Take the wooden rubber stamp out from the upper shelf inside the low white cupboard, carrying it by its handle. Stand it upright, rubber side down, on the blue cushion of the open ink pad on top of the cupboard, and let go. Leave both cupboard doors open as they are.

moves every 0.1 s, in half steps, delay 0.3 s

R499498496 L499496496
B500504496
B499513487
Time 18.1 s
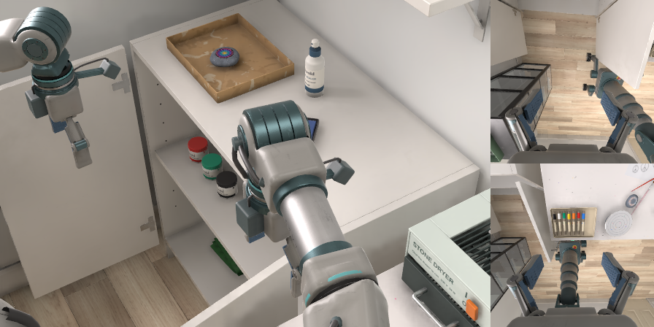C543 R501694411500600499552499414096e515654333 L418711492500600500552500414096e342682495

L498498500 B499526474
B499539462
B498550452
B498557444
B499560440
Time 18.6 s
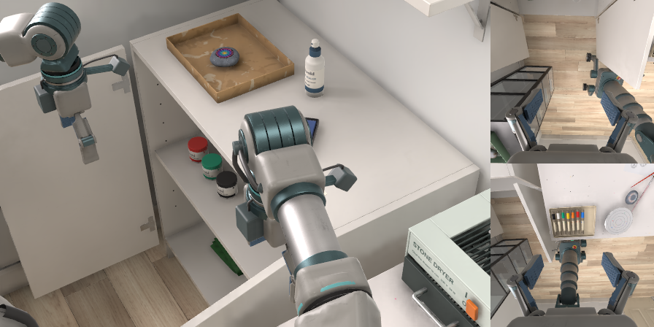C543 R500695409500600500547500412096e510654333 L422710495499600501547501412096e344682501

R498496502 B499562437
B499560439
B499555443
B500548450
B499539459
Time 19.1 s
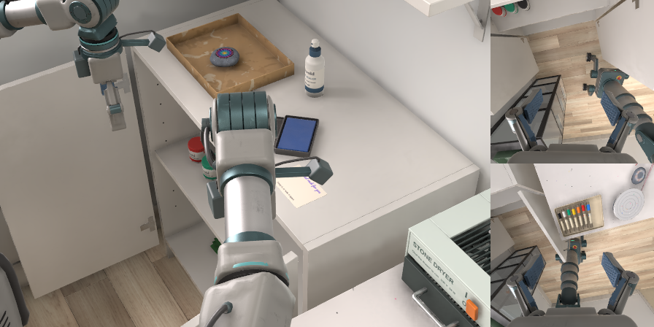C543 R492694417500600499526499404096e487653338 L434711518500600500527500404096e359683537

B499529471
B499516484
hold
hold
hold
